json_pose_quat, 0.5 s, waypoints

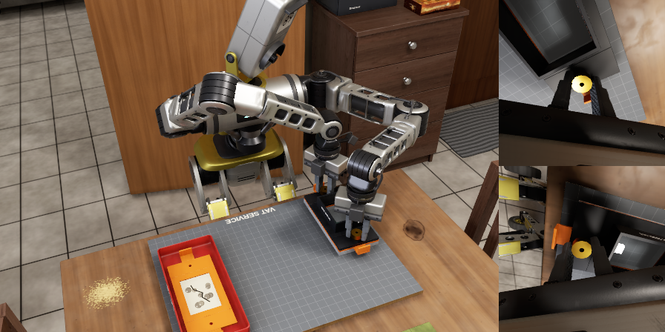R 311 121 58, 0 0 -100, 88 48 0, 26. L 491 124 58, 0 0 -100, 64 77 0, 27. Base. Camera 1303 -369 968, -77 22 -60, 31 95 -5
{"right": {"position": [0.311, 0.121, 0.058], "rotation": [0.001, -0.511, -0.859, -0.001], "gripper": 0.026}, "left": {"position": [0.491, 0.124, 0.058], "rotation": [0.001, 0.338, 0.941, -0.001], "gripper": 0.027}, "base": [0.000, 0.000, 0.000]}

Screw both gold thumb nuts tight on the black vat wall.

{"right": {"position": [0.311, 0.120, 0.058], "rotation": [0.001, -0.519, -0.855, -0.001], "gripper": 0.043}, "left": {"position": [0.491, 0.125, 0.058], "rotation": [0.001, 0.347, 0.938, -0.001], "gripper": 0.042}}
